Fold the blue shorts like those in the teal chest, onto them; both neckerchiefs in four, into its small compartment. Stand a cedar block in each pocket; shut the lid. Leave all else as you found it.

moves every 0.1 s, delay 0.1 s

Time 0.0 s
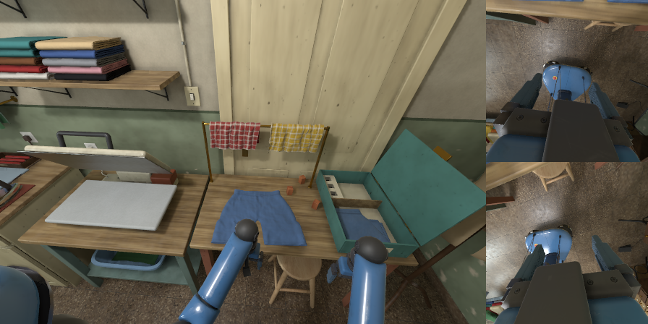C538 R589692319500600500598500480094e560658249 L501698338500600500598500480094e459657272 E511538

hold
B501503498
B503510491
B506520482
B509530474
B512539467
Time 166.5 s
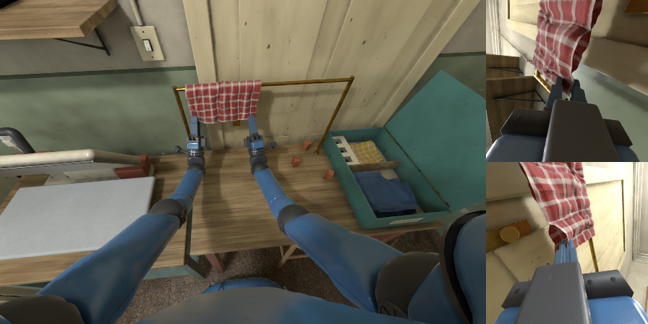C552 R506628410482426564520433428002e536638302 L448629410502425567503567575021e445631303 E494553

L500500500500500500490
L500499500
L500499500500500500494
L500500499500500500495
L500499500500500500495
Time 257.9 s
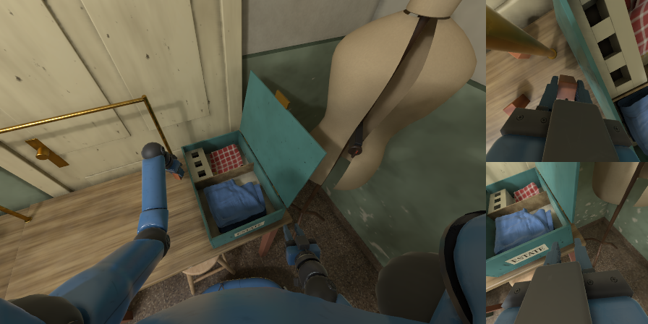C552 R540671309492551586600500510029e589624194 L421686379507596526596500473035e433642287 E494553

L503470499500492500500
L504475500500491500500
L506480502499491500500
L512486506500489500500
L518490511500486500500
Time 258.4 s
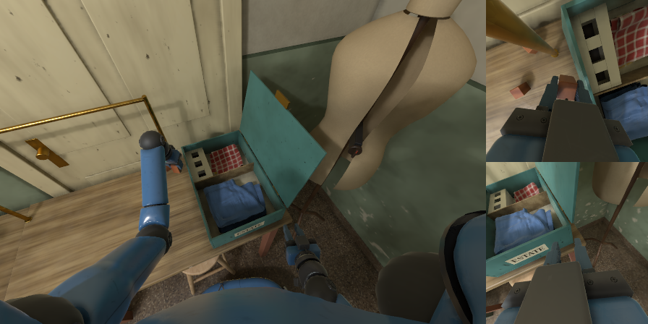C552 R540671309492551586600500510029e589624194 L425673380502596527600500491035e435641289 E494553

L523493515500485500500
L525495517500486500500
L522497518500486500500
L517499519500487500500
L512502523501488500500
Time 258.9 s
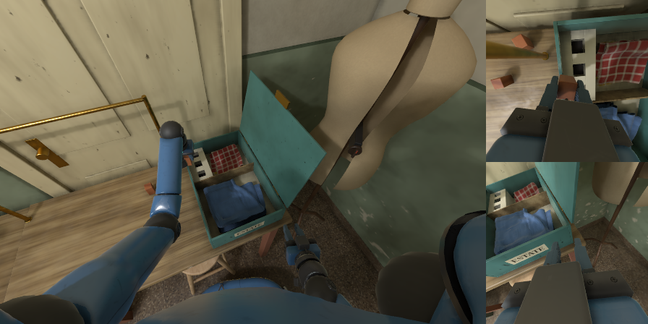C552 R540671309492551586600500510029e589624194 L436671389495596526598501518035e441636297 E494553

L507504527501489500500
L502506527500490499500
L499507526500491499500
L496512523501493500500
L494516519501496500500
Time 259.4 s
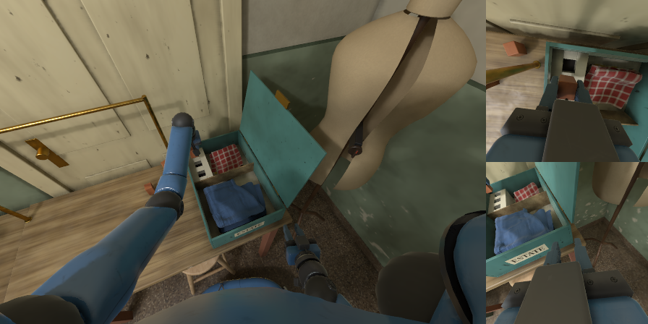C552 R540671308492551586600500510029e589624194 L437676404490596525593500536035e443624309 E494553

L494515513501497500500
L496511509
L498506505
L499502501500500500500
hold
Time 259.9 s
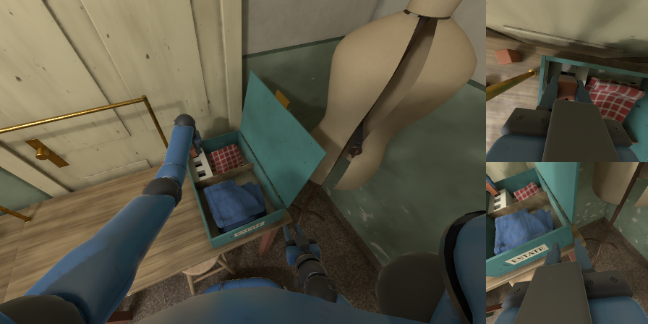C552 R540671308492551586600500510029e589624194 L436681408490596525592500538035e442619313 E494553

hold
L500499500
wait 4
L500500500
L500501501
L500502502499499500500
L500503502
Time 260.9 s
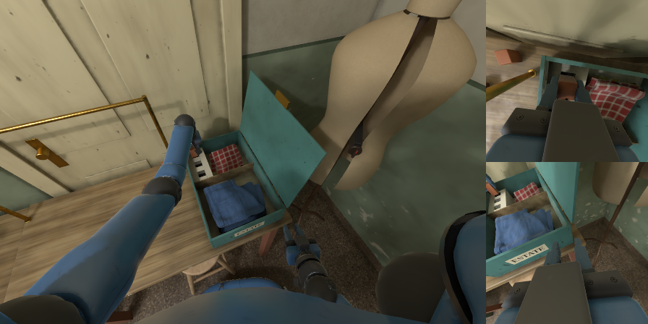C552 R540671309492551586600500510029e589624194 L436682409490596525592500539035e442617315 E494553

L500502501
L500502501
hold
hold
hold
hold
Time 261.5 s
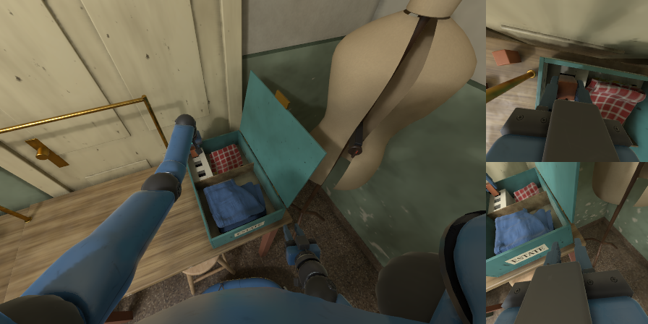C552 R540671308492551586600500510029e589624194 L436683409489596524592500539035e442616316 E494553

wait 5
L500501500
L500502500
L500503500
L500503500
L501503500
